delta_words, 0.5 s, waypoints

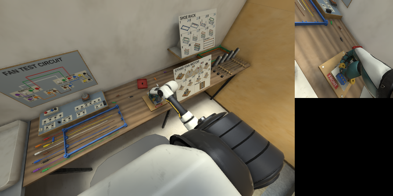R 53 659 451, 1 100 -1, -82 2 57, 11, tips 14 35 123, 24 62 124, 5 60 124, -10 40 62, -21 39 56. Base. Head -29 55. Camera 1553, 0 82 57, 100 0 0

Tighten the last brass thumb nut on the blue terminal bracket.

R left 2 up 1 tipaway 1 cw 32 close 11t504513496i499493499m500494498r500500496l500501496 B500500500
